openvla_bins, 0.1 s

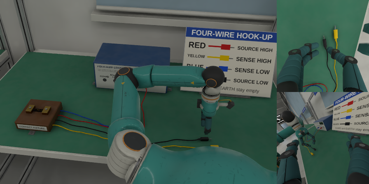R 519 58 917, -79 -31 53, 59 -13 80, 126, tips 0 -75 146, 12 74 147, -12 74 147. L 257 133 992, 7 77 63, -17 63 -75, 21, tips 0 20 146, 12 -19 147, -12 -18 147. Base. Camera 768, 2 -80 -60

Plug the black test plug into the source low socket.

128 128 128 128 128 128 255 128 128 128 128 128 128 128 128 128 128 132 130 126 130 130 44 128 128 128 128 128 128 128 128 128 128 128 128
